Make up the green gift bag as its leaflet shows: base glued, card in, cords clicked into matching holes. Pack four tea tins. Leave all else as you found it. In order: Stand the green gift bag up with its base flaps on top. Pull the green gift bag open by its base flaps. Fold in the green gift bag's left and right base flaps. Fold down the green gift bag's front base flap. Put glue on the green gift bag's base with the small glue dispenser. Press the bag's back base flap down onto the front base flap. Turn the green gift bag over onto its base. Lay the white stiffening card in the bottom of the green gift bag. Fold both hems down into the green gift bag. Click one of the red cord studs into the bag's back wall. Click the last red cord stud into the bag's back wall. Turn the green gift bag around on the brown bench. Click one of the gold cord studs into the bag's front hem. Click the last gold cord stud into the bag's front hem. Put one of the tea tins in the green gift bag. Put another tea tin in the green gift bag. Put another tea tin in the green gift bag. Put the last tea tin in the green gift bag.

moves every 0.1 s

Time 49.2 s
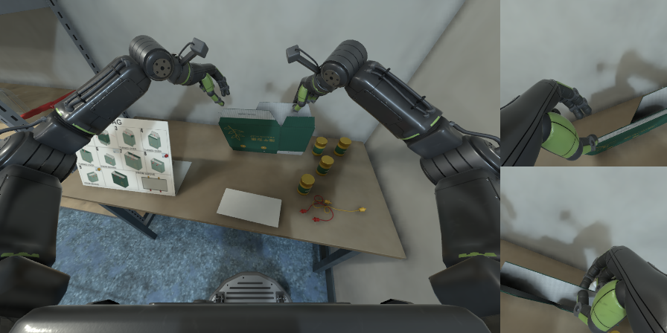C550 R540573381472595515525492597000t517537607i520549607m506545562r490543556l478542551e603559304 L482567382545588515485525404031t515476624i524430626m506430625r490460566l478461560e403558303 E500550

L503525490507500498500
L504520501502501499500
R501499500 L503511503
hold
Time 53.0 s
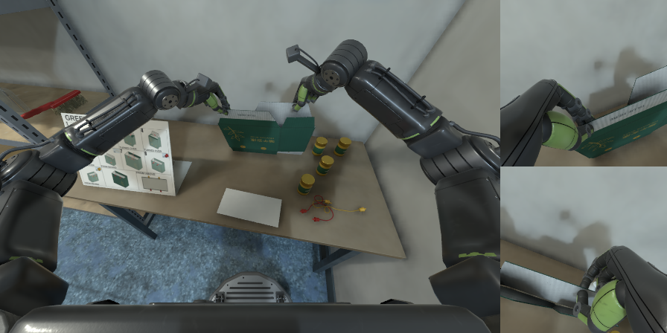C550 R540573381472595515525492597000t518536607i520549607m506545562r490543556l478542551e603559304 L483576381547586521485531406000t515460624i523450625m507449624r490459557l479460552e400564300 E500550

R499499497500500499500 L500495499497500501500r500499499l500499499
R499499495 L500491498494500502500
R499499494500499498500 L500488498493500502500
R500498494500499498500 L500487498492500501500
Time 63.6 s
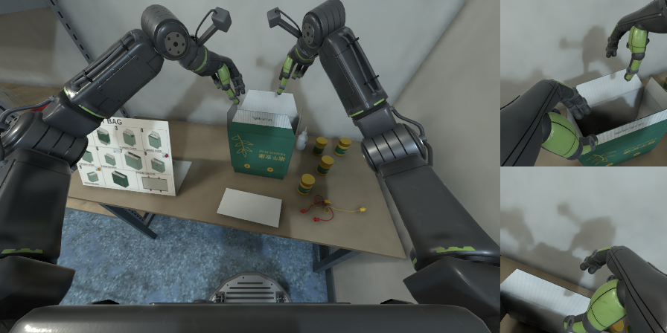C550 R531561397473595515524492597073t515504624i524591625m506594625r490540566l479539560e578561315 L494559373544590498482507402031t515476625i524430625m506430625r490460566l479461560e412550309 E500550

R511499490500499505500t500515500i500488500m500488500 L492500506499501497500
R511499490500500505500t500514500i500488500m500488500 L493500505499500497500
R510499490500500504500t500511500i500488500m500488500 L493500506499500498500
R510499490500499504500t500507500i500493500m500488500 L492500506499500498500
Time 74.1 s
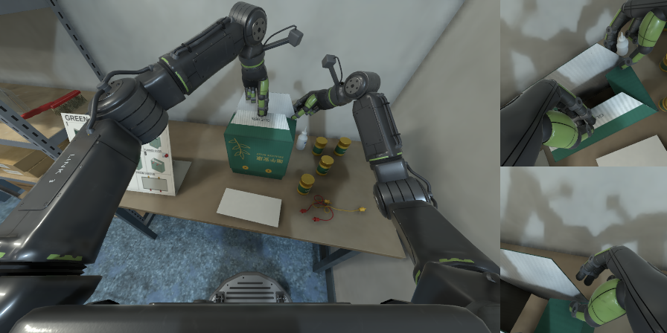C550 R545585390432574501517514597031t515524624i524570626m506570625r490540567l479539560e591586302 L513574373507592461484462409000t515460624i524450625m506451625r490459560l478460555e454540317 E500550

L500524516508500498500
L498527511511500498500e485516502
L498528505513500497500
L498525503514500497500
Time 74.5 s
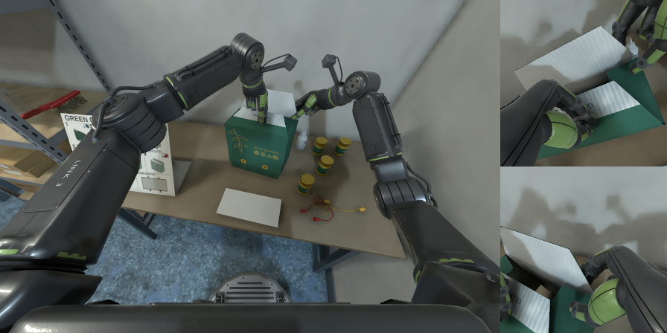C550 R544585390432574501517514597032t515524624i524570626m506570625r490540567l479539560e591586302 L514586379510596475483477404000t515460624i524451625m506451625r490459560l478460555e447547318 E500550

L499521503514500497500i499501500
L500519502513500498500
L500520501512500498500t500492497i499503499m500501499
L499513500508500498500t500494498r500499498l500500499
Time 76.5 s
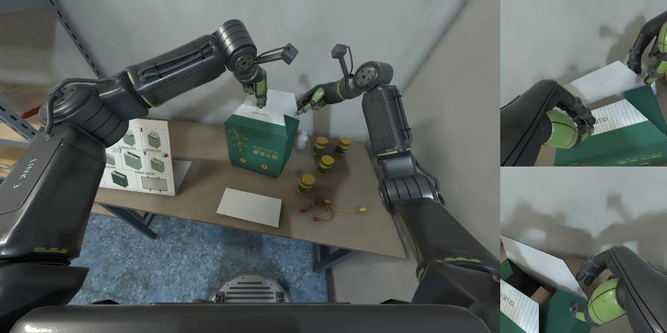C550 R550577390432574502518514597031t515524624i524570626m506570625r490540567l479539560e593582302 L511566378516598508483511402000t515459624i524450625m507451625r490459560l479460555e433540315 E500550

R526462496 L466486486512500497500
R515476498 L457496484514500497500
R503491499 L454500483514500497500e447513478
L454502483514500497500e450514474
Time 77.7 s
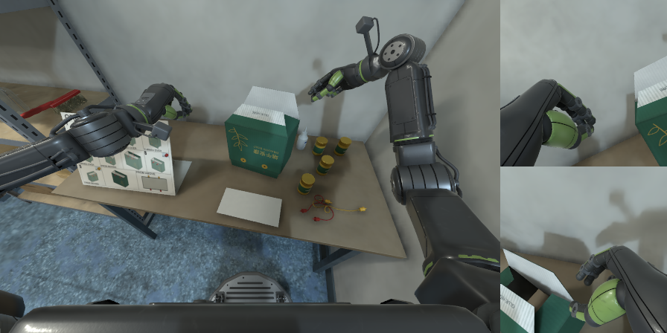C550 R558567389432574501517514597031t515524624i524570626m506570625r490540567l479539560e597575304 L456564360526572565489569428000t515459624i524450625m507451625r490459560l479460555e376556270 E500550

L493500496
hold
hold
hold
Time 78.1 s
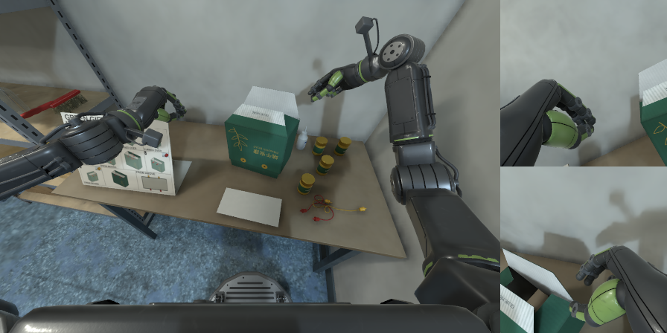C550 R558567390432574501517514597031t515524624i524570626m506570625r490540567l479539560e596575304 L454564359527570566489570430000t515459624i524450625m507451625r490459560l479460555e375556267 E500550

hold
L501499498
hold
hold
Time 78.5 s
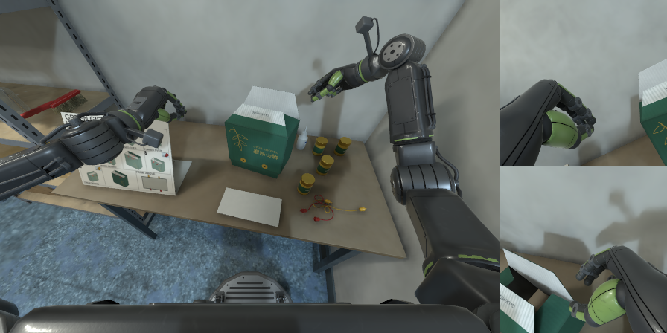C550 R558567390432574501517514597031t515524624i524570626m506570625r490540567l479539560e596575304 L454564359527570566489570430000t515459624i524450625m507451625r490459560l479460555e375556267 E500550

L501499499
hold
hold
B503503495
B510512481
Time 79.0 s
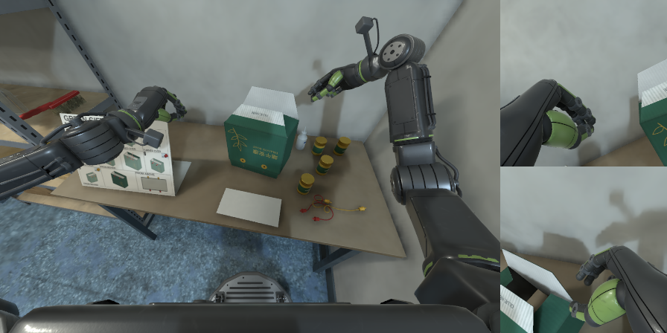C550 R557567390432574502517514598031t515524624i524570626m506570625r490540567l479539560e596575306 L454564359527570566489570430000t515459624i524450625m507451625r490459560l479460555e375556267 E500550

B519524463
B526531451
R493500503 B528532451
B523527460
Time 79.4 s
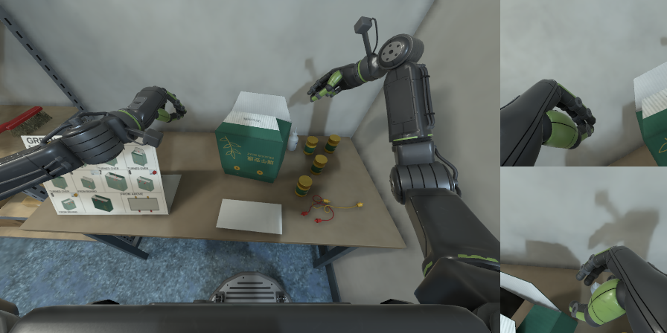C550 R558567390433574501517514597031t515524624i524570626m506570625r490540567l479539560e598575304 L454565360527570566490570429000t515459624i524450625m507451625r490459560l479460555e377556263 E500550

B513516476
hold
hold
hold
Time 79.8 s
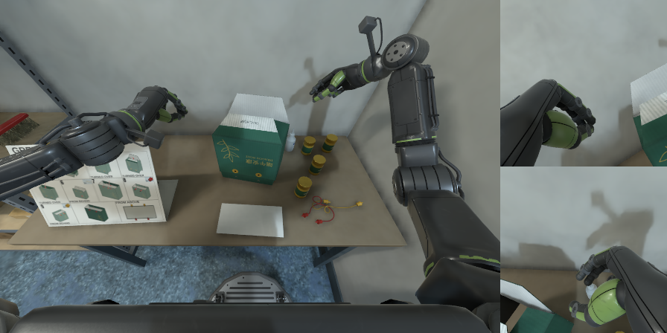C550 R559567389432574502518514597031t515524624i524570626m506570625r490540567l479539560e597575304 L455564358527570566489570430000t515459624i524450625m507451625r490459560l479460555e375556268 E500550

hold
hold
hold
hold
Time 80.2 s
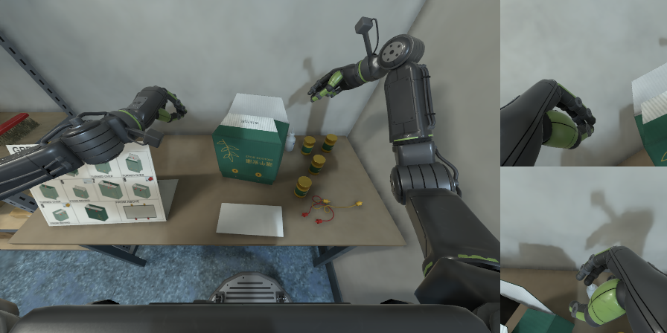C550 R558567390433574501517514597031t515524624i524570626m506570625r490540567l479539560e597575304 L454565359527570566489570429000t515459624i524450625m507451625r490459560l479460555e376556267 E500550

R502498497501501500500
hold
R501499498500500500500 L501498498
R500499502502498498500t500488500i500511500m500512500
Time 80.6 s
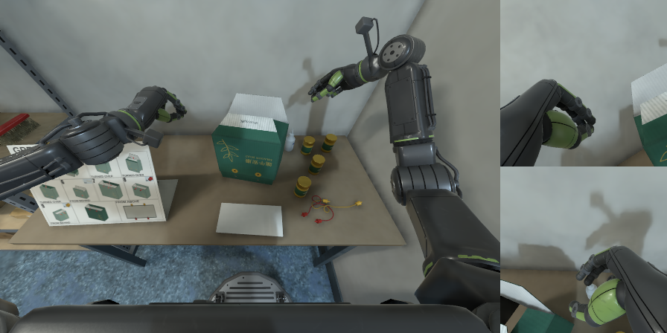C550 R558567390433574502518513598032t515523624i524570626m506570625r490540567l479539560e596575304 L454564359527570566489570430000t515459624i524450625m507451625r490459560l479460555e375556267 E500550

R499499505506494493500t500482500i500517500m500518500 L500500500
R499499507508491489500
R499498507509490488500
R498498506510490488500
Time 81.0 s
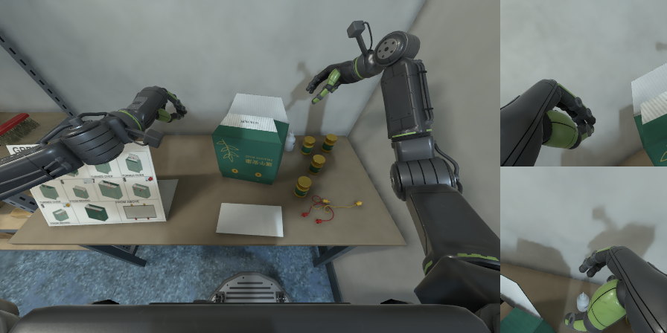C550 R558567393445584504506499600066t515506625i524587626m506588625r490540567l479539560e595573306 L454564359527570566489570430000t515459624i524450625m507451625r490459560l479460555e375556267 E500550

R498498506510490488500i500501500
R498498507510490488500
R498498507510490488500
R498498507511490487500
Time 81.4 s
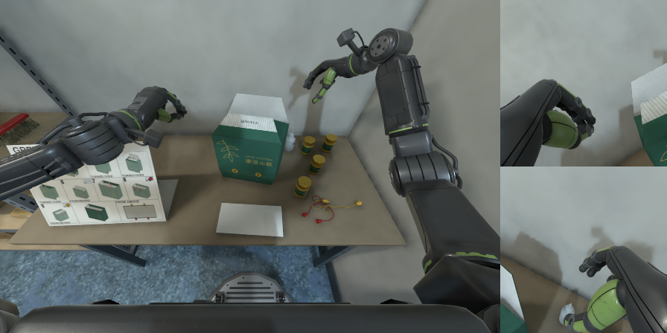C550 R557567397461592510488485598067t515506624i524587626m506588625r490540567l479539560e594570307 L454564359527570566489570430000t515459624i524450625m507451625r490459560l479460555e375556267 E500550

R498498506511490487500
R498501506510491488500
R498505506510490488500
R498511504510490488500
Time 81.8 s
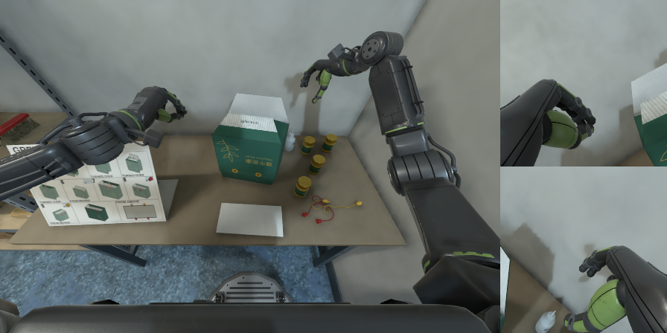C550 R557569400478595520469474592067t515506624i524587626m506588625r490540567l479539560e593570308 L454564359527570566489570430000t515459624i524450625m507451625r490459560l479460555e375556267 E500550

R498517502510490488500
R499519501510490488500
R499517500510490488500
R499516498510491488500
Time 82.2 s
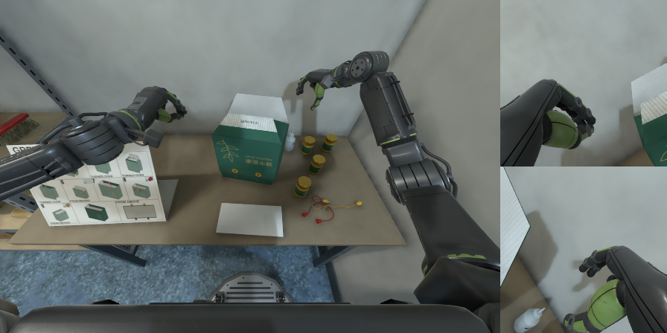C550 R556577402492594532451468581067t515506624i524587626m506588625r490540567l479539560e595575305 L454564359527570566489570430000t515459624i524450625m507451625r490459560l479460555e375556267 E500550

R499517498510491488500
R499519498510490488500
R499521498510490488500
R499522498509490488500
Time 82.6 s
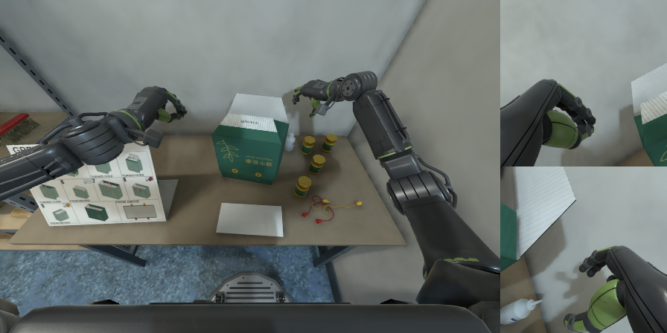C550 R556586402504589546434468568067t515506624i524587626m506588625r490540567l479539560e597581302 L454564359527570566489570430000t515459624i524450625m507451625r490459560l479460555e375556267 E500550

R500523498509490488500
R500524498510490488500
R500525497510490487500
R499526497510490487500
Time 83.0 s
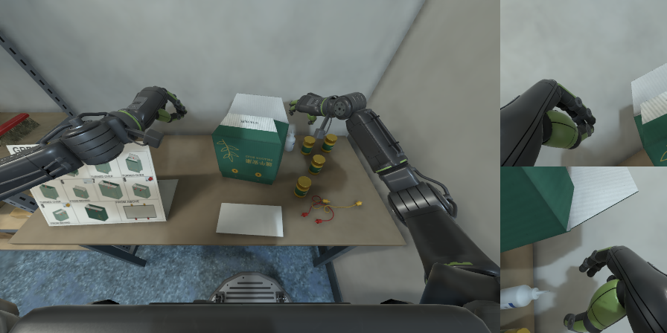C550 R556597402513579560419474552067t515506624i524587626m506588625r490540567l479539560e599586297 L454564359527570566489570430000t515459624i524450625m507451625r490459560l479460555e375556267 E500550

R500526497510490488500
R500526497510490488500
R500527498510490488500
R500527498510490488500
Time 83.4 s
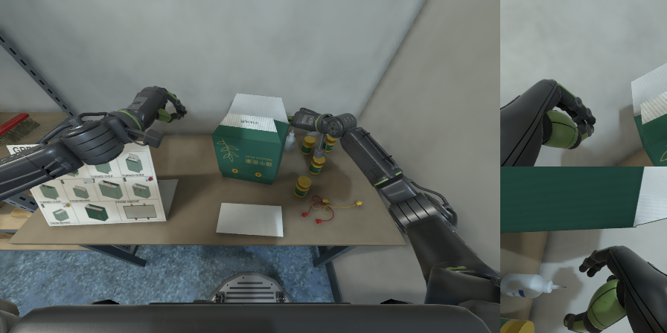C550 R556609402517566573408484536067t515506624i524587626m506588625r490540567l479539560e601591293 L454564359527570566489570430000t515459624i524450625m507451625r490459560l479460555e375556267 E500550

R501526497509490488500
R501527497510490488500
R500526498510490488500
R500520498507492490500
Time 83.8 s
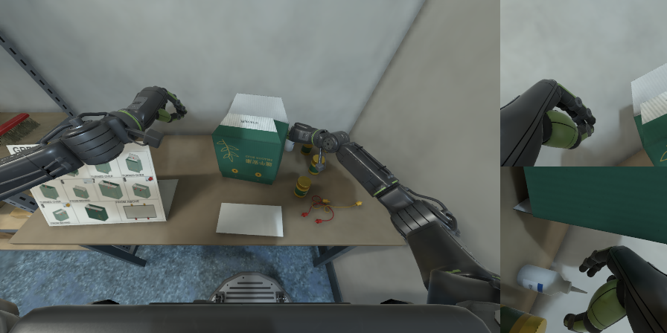C550 R556620402516552584402498520067t515506624i524587626m506588625r490540567l479539560e602594289 L454564359527570566489570430000t515459624i524450625m507451625r490459560l479460555e375556267 E500550

hold
R501501499501499499500
hold
hold
R500498499
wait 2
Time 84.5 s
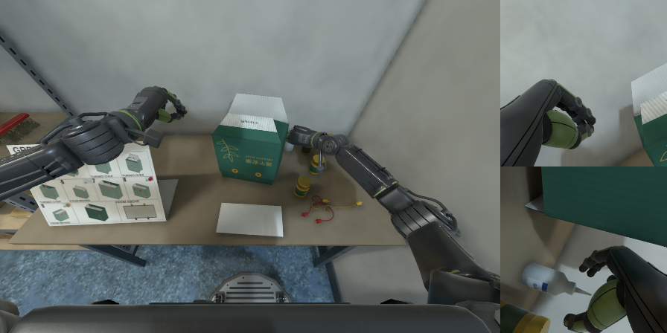C550 R556621402516550585402500518067t515506624i524587626m506588625r490540567l479539560e603594289 L454564359527570566489570430000t515459624i524450625m507451625r490459560l479460555e375556267 E500550

hold
hold
R500499500
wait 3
R497507503
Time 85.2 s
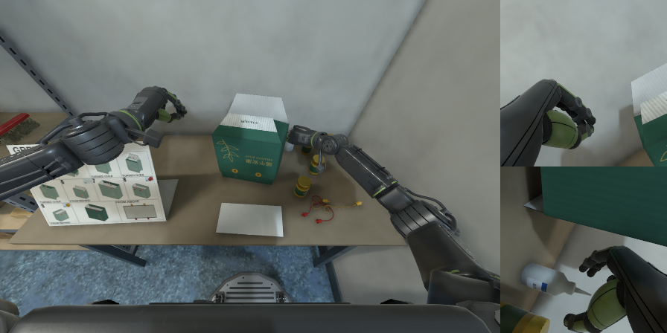C550 R556621402516550585402500518067t515506624i524587626m506588625r490540567l479539560e603594289 L454564359527570566489570430000t515459624i524450625m507451625r490459560l479460555e375556267 E500550

R495515508
R494519510
R495519510
R497517510
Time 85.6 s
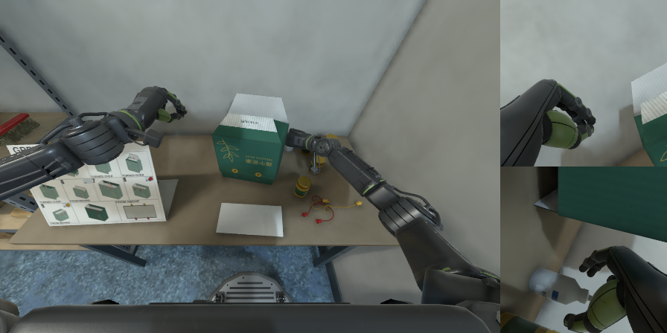C550 R554629407516550585402500518067t515506624i524587626m506588625r490540567l479539560e597595293 L454564359527570566489570430000t515459624i524450625m507451625r490459560l479460555e375556267 E500550

R499514509
R500513509
R501511510501500501500
R501509510
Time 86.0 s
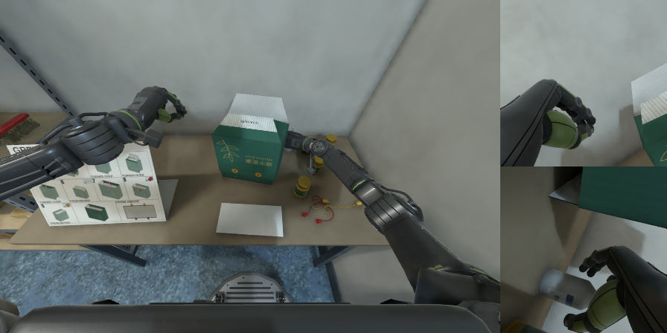C550 R554636412516550585402500518067t515506624i524587626m506588625r490540567l479539560e589596296 L454564359527570566489570430000t515459624i524450625m507451625r490459560l479460555e375556267 E500550

R501508508
R501504504
hold
hold
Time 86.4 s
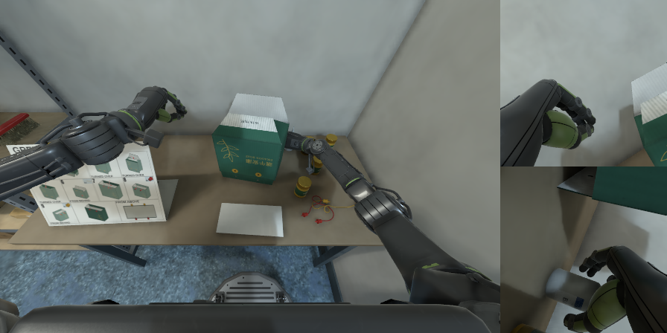C550 R554638414516550585402499518067t515506624i524587626m506588625r490540567l479539560e585597298 L454564359527570566489570430000t515459624i524450625m507451625r490459560l479460555e375556267 E500550

R501499499
hold
Rt500505500i500496500m500495500
hold
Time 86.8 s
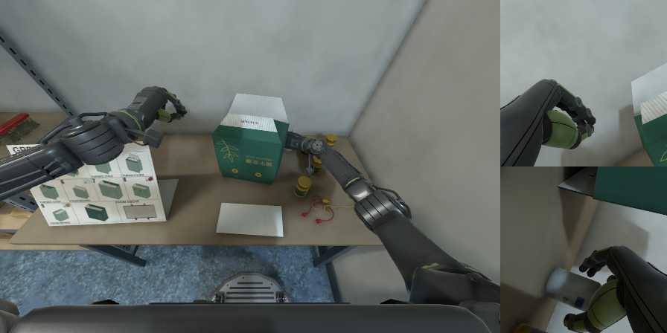C550 R554639414516550585402500518066t515506624i524587626m506587625r490540567l479539560e585597298 L454564359527570566489570430000t515459624i524450625m507451625r490459560l479460555e375556267 E500550

Rt500505500i500496500m500495500
Rt500504500i500496500m500495500
Rt500504500i500495500m500495500
Rt500504500m500495500
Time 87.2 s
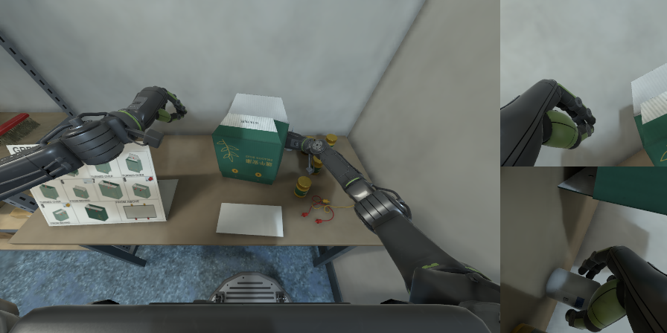C550 R554639414516550585402500518053t515512624i524581626m506580625r490540567l479539560e585597298 L454564359527570566489570430000t515459624i524450625m507451625r490459560l479460555e375556267 E500550

Rt500504500i500495500m500495500
Rt500504500i500495500m500495500
Rt500504500i500494500m500495500
Rt500504500i500494500m500495500
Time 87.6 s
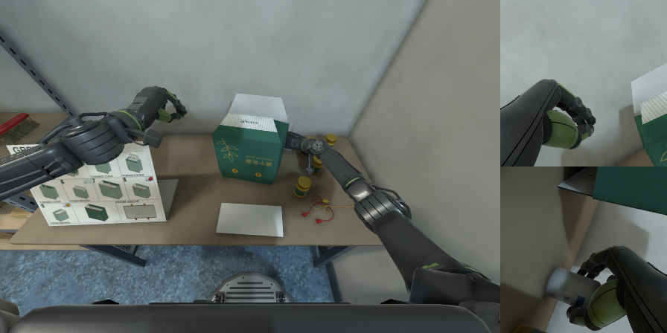C550 R554638414516550585402500518043t515516624i524575626m506574625r490540567l479539560e585597298 L454564359527570566489570430000t515459624i524450625m507451625r490459560l479460555e375556267 E500550

Rt499500500i500494500m500495500
Rt500499500i500499500m500495500
Rt500505499i500498499m500500499r500500499l500500499
Rt501511499i500497499m500499499r500500497l500500498
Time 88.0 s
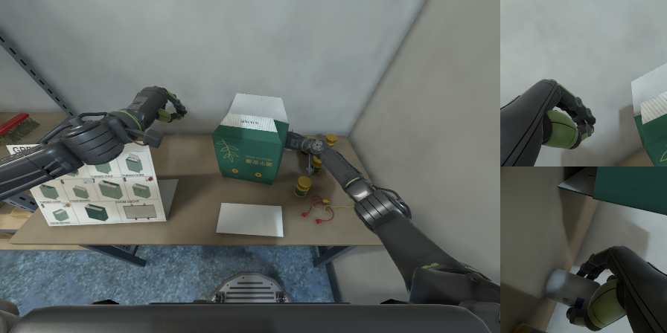C550 R554639414516550585402500518042t515515625i524572626m506570625r490540566l479539560e585597298 L454564359527570566489570430000t515459624i524450625m507451625r490459560l479460555e375556267 E500550

Rt501512498i500496499l501500497
Ri499495499m500497499r500500497
Ri499494499m500496499r500500497l501501497
Rr500500497
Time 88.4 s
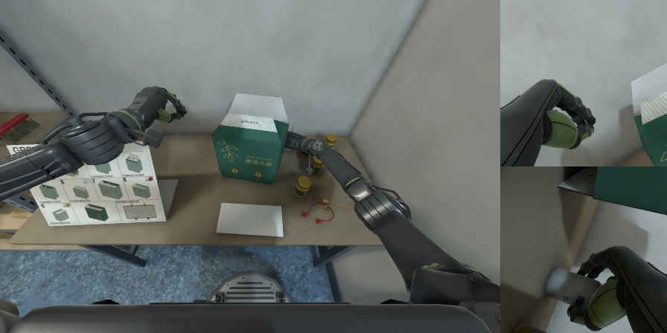C550 R554639414516550585402500518040t515518624i524573625m506572625r490540563l479539557e585597298 L454564359527570566489570430000t515459624i524450625m507451625r490459560l479460555e375556267 E500550

Rr500500497l500500498
R500490499t500509499r500500497l500500498
R501477499
R501466499499500501500r500501497l500501498e519483503
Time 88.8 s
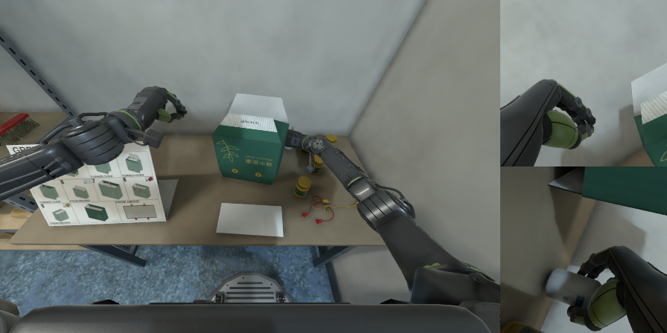C550 R554634414516550585402500518040t515517624i524573625m506571625r491540559l479540554e588595298 L454564359527570566489570430000t515459624i524450625m507451625r490459560l479460555e375556267 E500550

R501461498498501503500t500508499m500497499l500501498e519480504
R501456499496501507500t501509499e515481504
R501450499494501512500r499501499l500501499e511481505
R501447499492502515500l500501499e509481506
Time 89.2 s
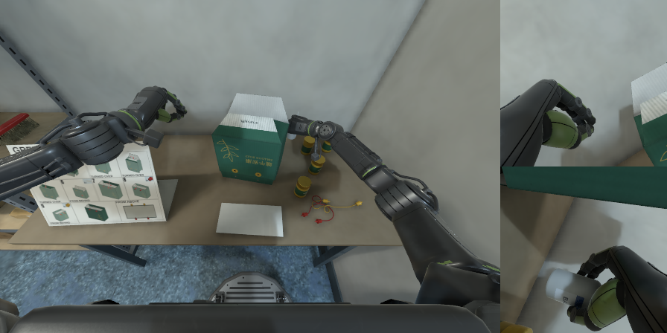C550 R554616414511556582402490520040t516517624i524572625m506571625r490541557l479541552e595587300 L454564359527570566489570430000t515459624i524450625m507451625r490459560l479460555e375556267 E500550

R502444500492503517500r499501499e507479507
R502446500492502517500e504479508
R502444501492502517500
R502446500492502517500t500510499r500502499
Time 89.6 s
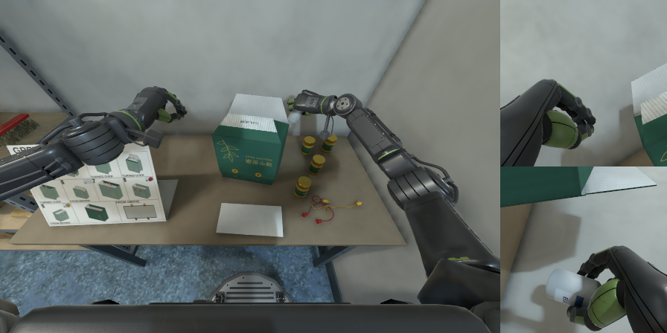C550 R554593414498567574409469526040t516517624i524572625m506571625r490542556l478542551e598578303 L454565359527570566489570430000t515459624i524450625m507451625r490459560l479460555e375556267 E500550

R502445500492502517500
R502445500492503516500
R501445500492503516500
R500447499492502517500
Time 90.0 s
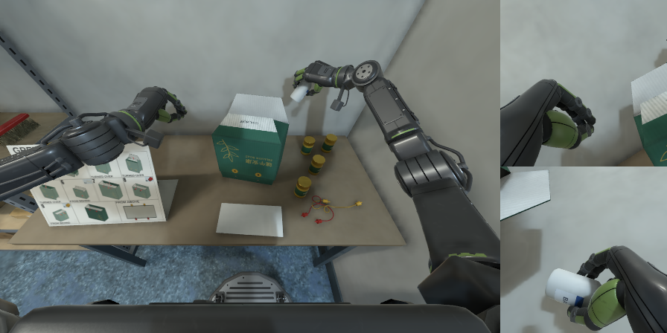C550 R554569414482573566420450534039t515517624i524572625m506571625r490543556l478542551e597568306 L454565359527570566489570430000t515459624i524450625m507451625r490459560l479460555e375556267 E500550

R498451497492502517500e496475509
R495456496492502516500
R491461493492503516500
R485468491492503516500
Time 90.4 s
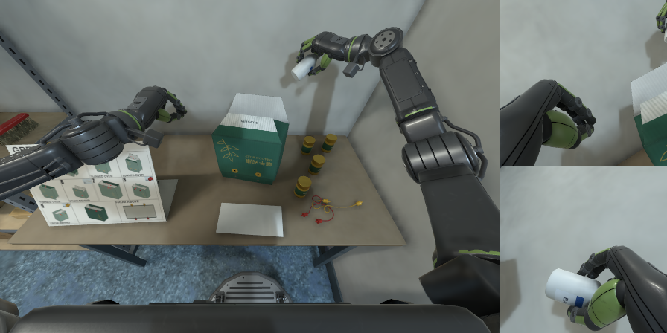C550 R551550413465574557436437544039t515517624i524572625m506571625r490543556l478542551e595559309 L454564359527570566489570430000t515459624i524450625m507451625r490459560l479460555e375556267 E500550

R483476490492502516500
R480482488492502517500
R476487486492502517500
R472492484492502517500
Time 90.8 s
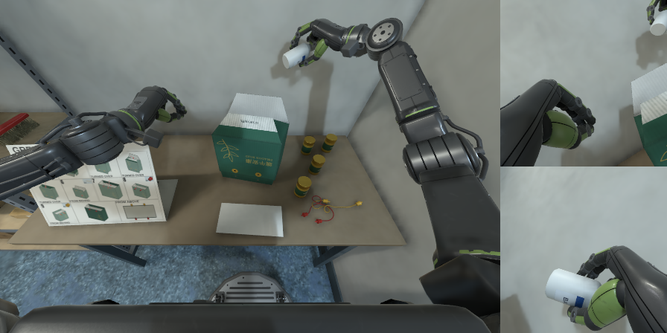C550 R541541408448570549455429554039t515517624i524572625m506571625r490543556l478542551e596560308 L454564359527570566489570430000t515459624i524450625m507451625r490459560l479460555e375556267 E500550

R469496482492503517500
R467498481491503517500
R467500481491502516500e503507497
R466501481491502517500
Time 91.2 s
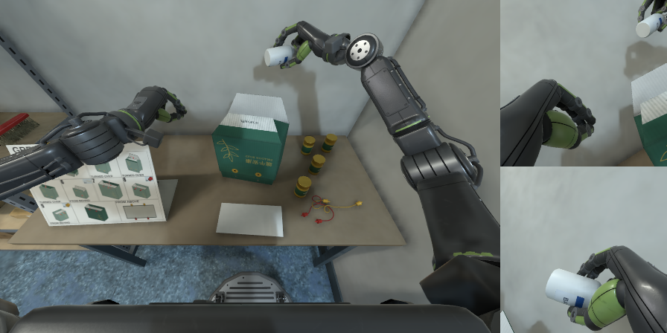C550 R526541400433561543475427564039t515517624i524572625m506571625r490543556l478542551e598565306 L454564359527570566489570430000t515459624i524450625m507451625r490459560l479460555e375556267 E500550

R465501481492502517500
R464501480492502517500
R464500480491502517500
R465499480491502517500t502510499m500497500
